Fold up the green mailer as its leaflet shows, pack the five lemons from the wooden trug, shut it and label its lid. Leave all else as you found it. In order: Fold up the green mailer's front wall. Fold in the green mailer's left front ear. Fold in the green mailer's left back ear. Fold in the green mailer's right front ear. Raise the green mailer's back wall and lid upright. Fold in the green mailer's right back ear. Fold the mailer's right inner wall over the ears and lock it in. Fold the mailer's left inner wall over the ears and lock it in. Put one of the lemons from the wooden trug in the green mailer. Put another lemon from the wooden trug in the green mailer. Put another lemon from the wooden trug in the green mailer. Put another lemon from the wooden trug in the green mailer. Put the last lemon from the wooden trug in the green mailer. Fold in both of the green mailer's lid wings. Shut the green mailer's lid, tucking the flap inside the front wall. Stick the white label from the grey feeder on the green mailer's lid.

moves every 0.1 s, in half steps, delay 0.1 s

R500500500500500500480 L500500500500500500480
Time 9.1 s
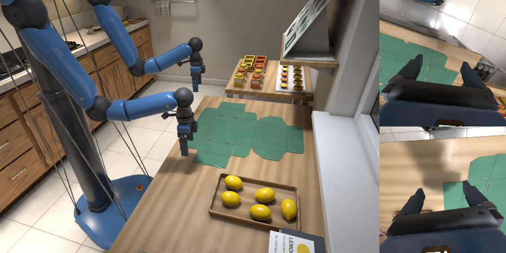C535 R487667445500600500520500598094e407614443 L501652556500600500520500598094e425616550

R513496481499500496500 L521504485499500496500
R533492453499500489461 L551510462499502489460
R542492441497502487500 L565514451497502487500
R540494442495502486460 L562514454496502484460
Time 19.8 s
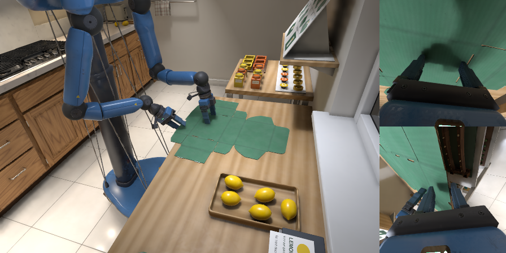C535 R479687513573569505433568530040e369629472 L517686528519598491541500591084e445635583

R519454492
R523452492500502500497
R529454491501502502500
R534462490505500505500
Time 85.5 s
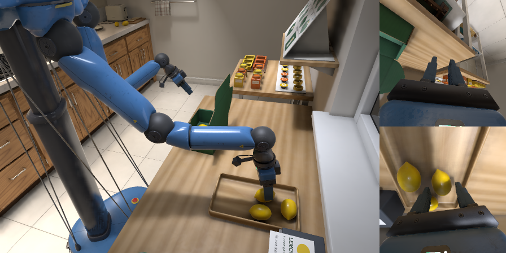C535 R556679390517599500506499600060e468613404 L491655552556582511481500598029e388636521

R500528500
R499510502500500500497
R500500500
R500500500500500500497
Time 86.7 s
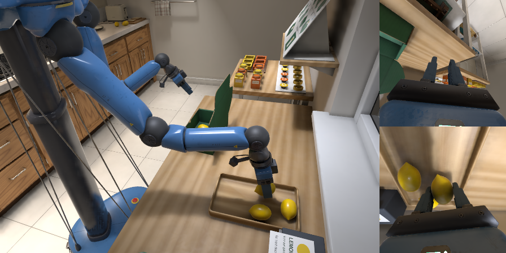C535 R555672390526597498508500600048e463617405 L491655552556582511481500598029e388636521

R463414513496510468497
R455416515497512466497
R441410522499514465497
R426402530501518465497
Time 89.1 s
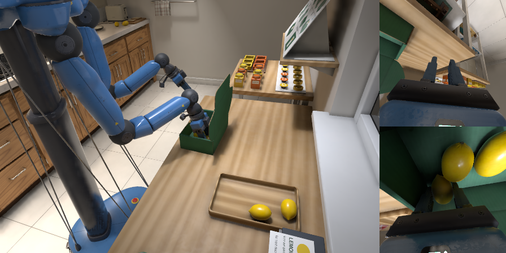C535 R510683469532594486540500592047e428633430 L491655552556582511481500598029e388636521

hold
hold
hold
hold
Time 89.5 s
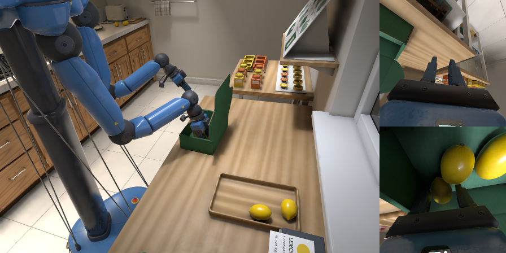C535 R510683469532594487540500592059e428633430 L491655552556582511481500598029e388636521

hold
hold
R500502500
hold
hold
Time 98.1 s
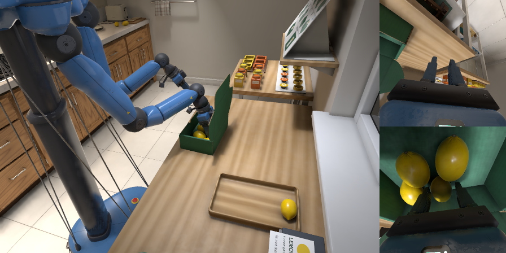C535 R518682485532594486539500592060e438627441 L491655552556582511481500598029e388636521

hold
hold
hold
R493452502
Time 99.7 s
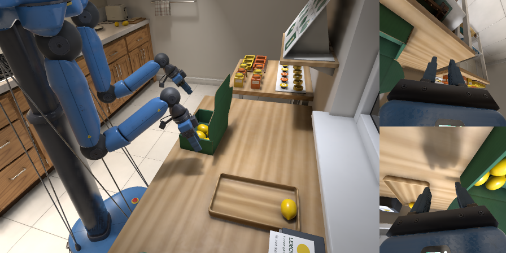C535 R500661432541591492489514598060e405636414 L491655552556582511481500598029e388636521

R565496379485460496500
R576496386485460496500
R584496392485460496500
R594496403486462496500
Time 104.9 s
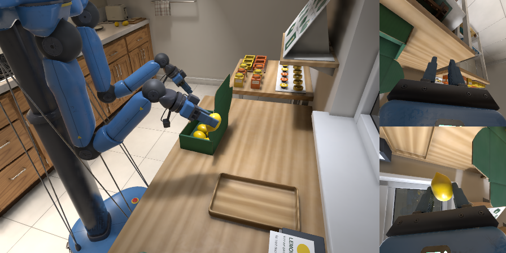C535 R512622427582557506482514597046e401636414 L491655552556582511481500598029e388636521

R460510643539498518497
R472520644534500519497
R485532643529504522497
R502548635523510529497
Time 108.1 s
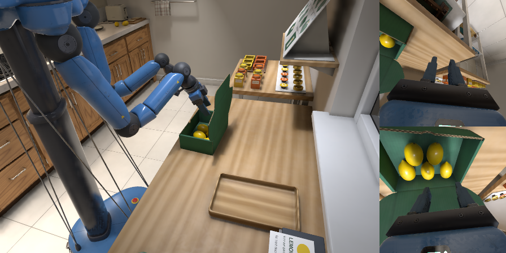C535 R508649490547587513500485599061e425633431 L491655552556582511481500598029e388636521

R452450400482442483500
R474456386475444483500
R499462378472448482500
R520468377467452483500
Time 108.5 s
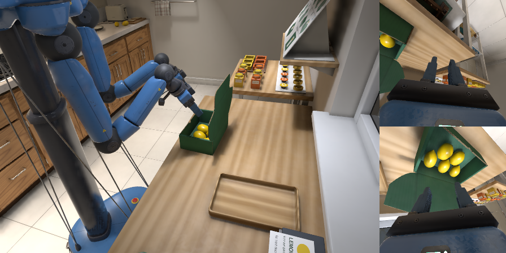C535 R499638467550583523456502590058e414636418 L491655552556582511481500598029e388636521

R538474380465454485500
R552480381462454486497
R567486387461452490500
R579494397462450494500
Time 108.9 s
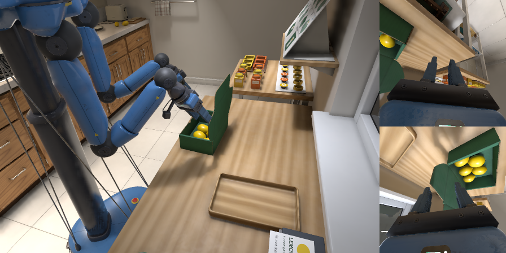C535 R508633441552583520429529564058e420635417 L491655552556582511481500598029e388636521

R590502408466446497500
R600508419468442502500
R605514431475440510500
R606518443481440516500
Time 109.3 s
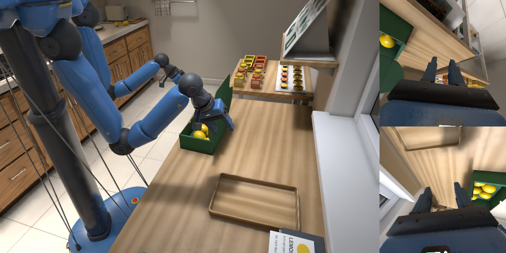C535 R528634422543588520411540521055e443629413 L491655552556582511481500598029e388636521

R594520457491450518500
R581518468498460522500
R571514475500466525500
R548508484502476525500
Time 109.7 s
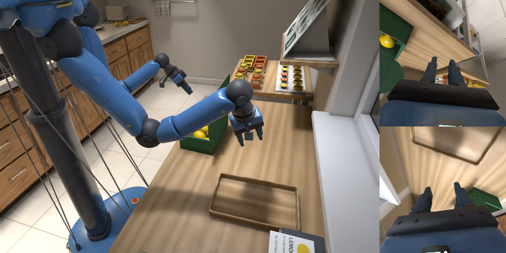C535 R548639413520594527404524485055e467614407 L491655552556582511481500598029e388636521

R528506489505486526500
R519504492505490526500
R518502494505492526500
R516502496506494524500
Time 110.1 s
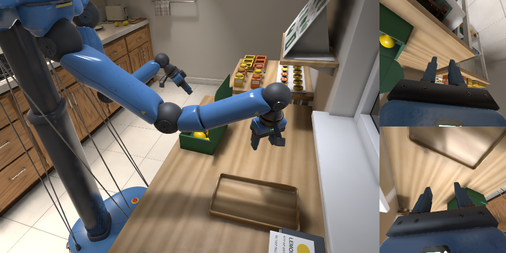C535 R555641410496595532404505474055e481598404 L491655552556582511481500598029e388636521

R509500498503496513500
hold
R500498500500500500500
hold
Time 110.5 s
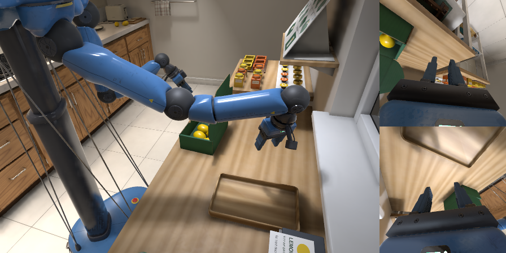C535 R556641410487593534404497471055e485592403 L491655552556582511481500598029e388636521

hold
hold
B500504497
B500512491
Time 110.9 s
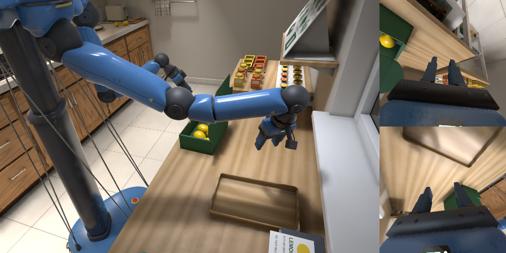C535 R556641410487593534404497471055e485591403 L491655552556582511481500598029e388636521

B499519484
B499526479
B499533473
B499539468
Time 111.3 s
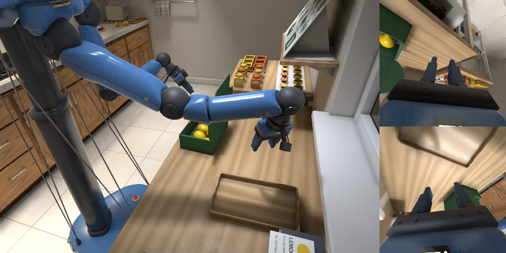C535 R551641409489593535403497477055e478591407 L494655555557582508486500599029e389636532

B499544463
B499549459
R499500502 B499554455
B500557453
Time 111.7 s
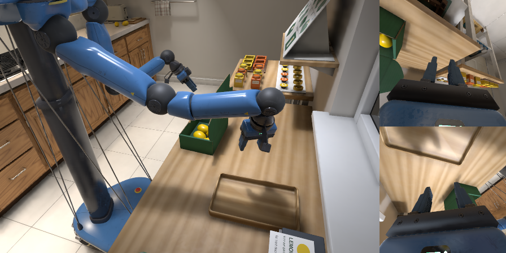C535 R541641409493593536401497487055e470591413 L499655560557582502497500600029e392636546

B500560450
B500562448
B500563448
B500563448
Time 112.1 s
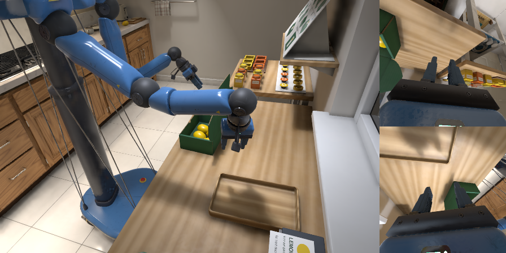C535 R524641412499593536400497504055e453592430 L509655567557582492514500599029e403636575

B499562449
B499560450
B500557452
B500554454
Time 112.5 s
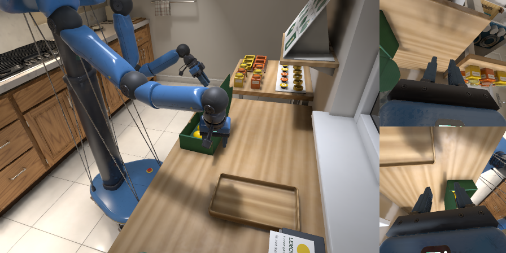C535 R510641417505593536402497520055e442592445 L519655573555582483530500596029e415636596

B499550458
B499545462
B499540467
B499534472
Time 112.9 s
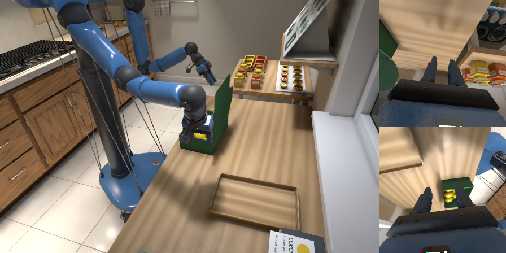C535 R500641421509593535405497531055e437592455 L527655575552582477540500592029e424636608

B499528477
B499521483
B499513489
B500506495
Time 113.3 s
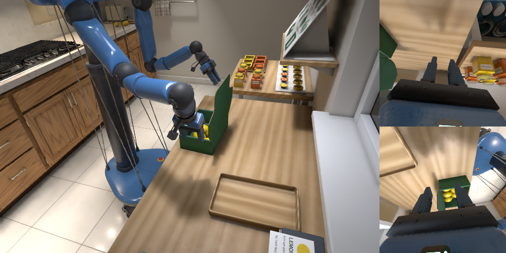C535 R494641425511593534408497538055e433592464 L532655577550582473547500588029e433636618

hold
hold
hold
hold
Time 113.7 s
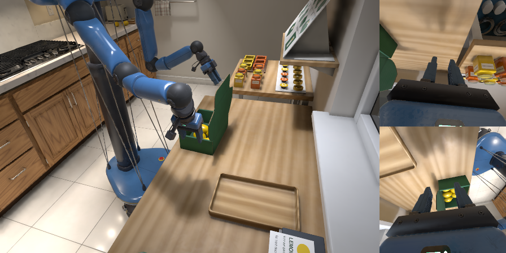C535 R493641425512593534408497539055e433592465 L533655576550582473548500588029e433636618

hold
R540478544500498500500 L513478452505530503508
R579460583500496500500 L524456401509562504515
R596456598498496499500 L529454392511574505500
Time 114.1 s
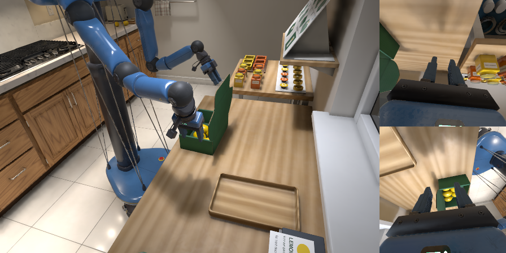C535 R496639429512593535408497538055e435592466 L533653572547583470555499583029e438636616

R590460592498496499500 L525460405513578507517
R553476557 L519460414513580507500
R516490519 L513460419513580507500
L511460418513578506500
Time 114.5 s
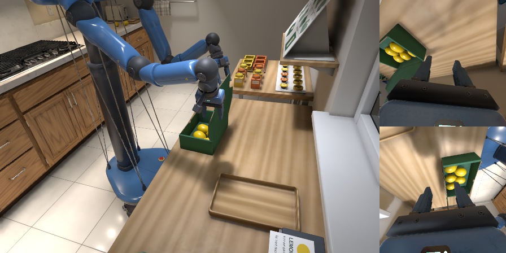C535 R515631447510594533407497536055e445589475 L540643548517589457595497531053e468627601

L516456415511576505500
L522454409511572507500
L526454408511566505503
L518470441506542502500
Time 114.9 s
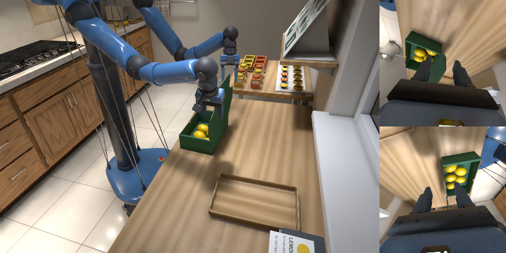C535 R514631447511593534407498536055e445589475 L543634528489593464596502474053e489608584

L505488481502512501500
L498498501500500500500
hold
R498498501
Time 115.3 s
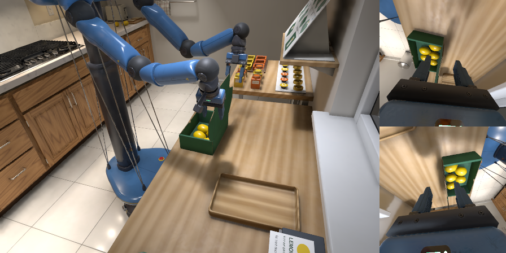C535 R514631447511593534407498536055e445589475 L545631523484593468592503462056e491605582

hold
hold
hold
hold
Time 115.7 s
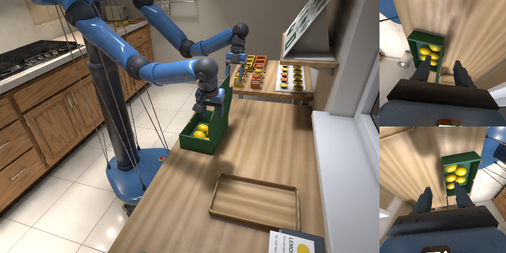C535 R514631447511593534407498536055e445589475 L545631523484593468593503462056e491605582

hold
hold
L498498499
R498498499 L498498499
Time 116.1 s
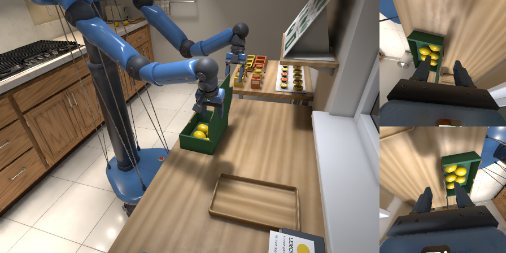C535 R514631447511593534407498536055e445589475 L545631523484593468593503462056e491605582

hold
hold
hold
R486510492500504500495 L486510482499498498494
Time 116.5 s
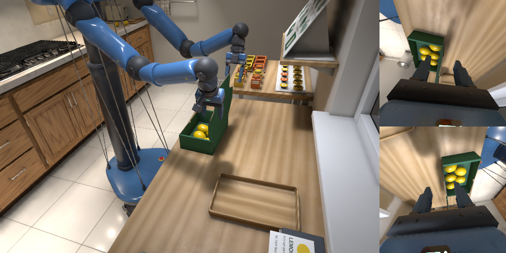C535 R514631447511593534407498536055e445589475 L545631523484593468593503462056e491605582

R473522485501506498500 L475524462
R481538493501506498500 L479538463501498498500
R496548507 L484546473
R504546516498502499500 L492544483498500499460
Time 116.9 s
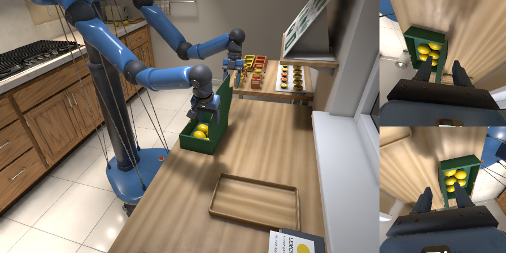C535 R510639446513593534408498539050e441595476 L540639516486594468593502464050e487608580

R507536514498500499460 L497534489498500499460
R504518509500500500460 L497518495500500500464
R501504502500500500464 L498506499
hold
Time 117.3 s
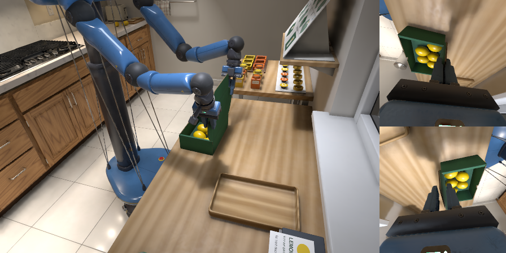C535 R511644448513593533408499540009e441597477 L540644515486593467593501463007e486609579

hold
hold
hold
hold
hold
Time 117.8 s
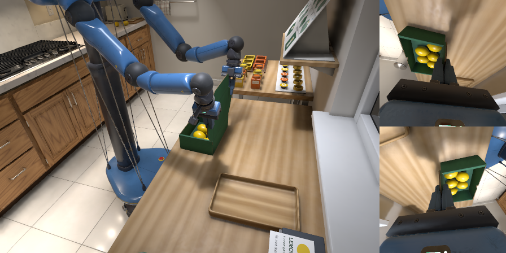C535 R511644448513593533408499539007e441597477 L540644515486593467593501463006e486609580

R492498506499524498500 L491500502499476498500
R487498511499546498500 L483500502499454498500
R484500514499554498500 L479500503499448498500
R486500515499554496500 L479500501499448498500
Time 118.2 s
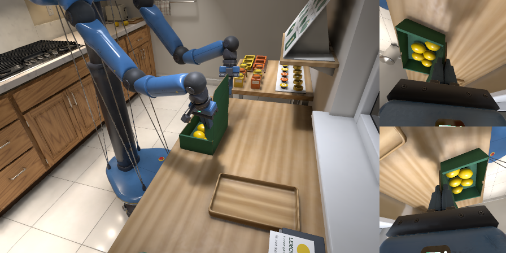C535 R509644449523593527423501563007e434607481 L537644515497593464600499490006e479615583

R486500515501554498500 L480500499499448498500
R488500513501554498500 L482500497499446498500
R492500514501554498500 L481500495496446499500
R492500516501554496500 L481502493496448499500
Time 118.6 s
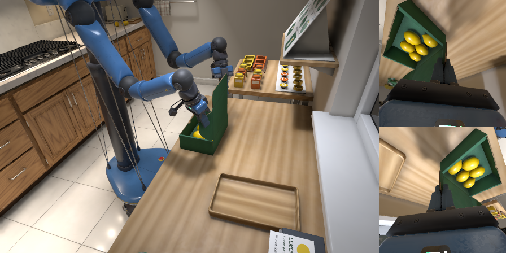C535 R506644452535592515455502589007e426617489 L533644515514592464595498531006e470621585

R493500517501554496500 L483502493497448497500
R493500517501554496500 L483502493497448497500
R495500517501554496500 L484502492494448498500
R495500517502554494500 L484502490494448498500
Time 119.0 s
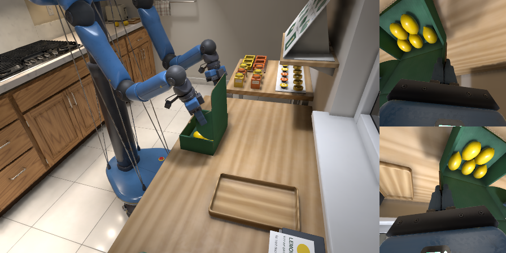C535 R505644455541591501490503599007e422622495 L530644514527591470578497562006e465624585

R497502518502552492500 L485502488493448496500
R498502516504552493500 L485504488493448496500
R497502518504552491500 L484504490491448496500
R495504517501548488500 L484506492489452493500
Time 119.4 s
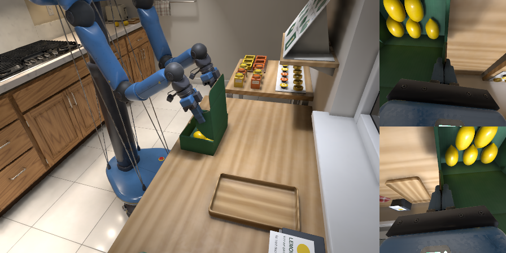C535 R504645459543588483535500593007e416627504 L527645512542588480543500590006e459625582

R483512516494532476500 L477514500485470477500
R471522515485512461500 L468524510481488462500
R465530516481500454500 L465532516481500454500
R467532514479494453500 L469536517482504452500
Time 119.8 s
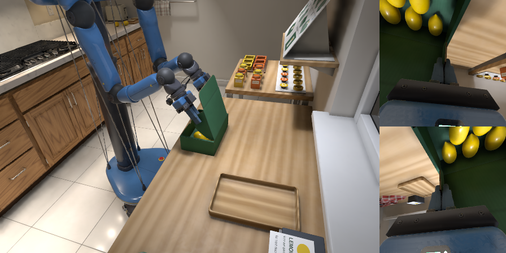C535 R500648462559575470548497588007e403633512 L522648512563574477530503595006e450630589

R472536511477494453500 L476540514482504452500
R477538508477496453500 L478542513481504454500
R481538509480496458500 L480542511483502456500
R485534509481496462500 L483540510485502461500
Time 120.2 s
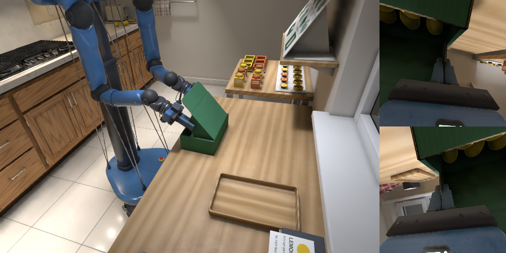C535 R494656465583542462543496590007e378636525 L516655515585542467535504594006e437635607

R487526503487500472500 L486532505489504472500
R490514499495502488500 L492516500495502488500
hold
hold
